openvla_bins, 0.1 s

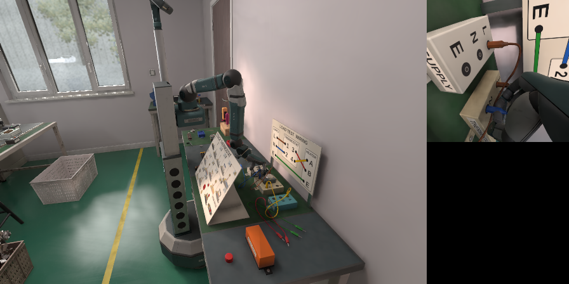R 263 197 1127, 9 95 -31, 100 -8 2, 0, tips 16 35 105, 19 56 108, 7 45 63. Base. Camera 1491, -4 -91 -40

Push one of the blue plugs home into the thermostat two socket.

128 128 129 128 128 128 0 128 128 128 128 128 128 128 128 128 128 128 128
